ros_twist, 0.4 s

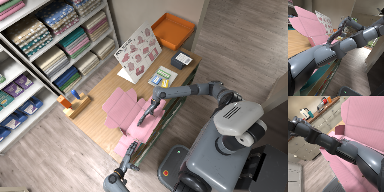R 390 -26 923, -71 50 -49, 68 66 -32, 96, tips 124 2 32, 33 142 97, 6 153 102, -22 143 99. L 332 199 897, -53 -60 -60, -67 73 -13, 96, tips 124 -1 32, 33 -143 97, 6 -153 102, -22 -144 97. Base. Camera 181 250 1970, 32 -35 -88, -80 -59 -6

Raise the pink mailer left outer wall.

right_twist: {linear: {x: 0.000, y: 0.000, z: 0.000}, angular: {x: 0.00, y: 0.00, z: 0.00}}
right_gripper: {position: 0.096}
right_thumb: {thumb_x: 0.000, thumb_y: 0.000, thumb_z: 0.000}
right_index: {index_x: 0.000, index_y: 0.000, index_z: 0.000}
right_middle: {middle_x: 0.000, middle_y: 0.000, middle_z: 0.000}
right_ring: {ring_x: 0.002, ring_y: -0.004, ring_z: 0.007}
left_twist: {linear: {x: -0.022, y: 0.089, z: -0.054}, angular: {x: 0.04, y: -0.85, z: -0.16}}
left_gripper: {position: 0.096}
left_thumb: {thumb_x: 0.000, thumb_y: 0.000, thumb_z: 0.000}
left_index: {index_x: 0.001, index_y: -0.008, index_z: -0.008}
left_middle: {middle_x: 0.000, middle_y: 0.000, middle_z: 0.000}
left_ring: {ring_x: 0.000, ring_y: 0.000, ring_z: 0.000}
cmd_vel: {linear: {x: 0.000, y: 0.000}, angular: {z: 0.000}}
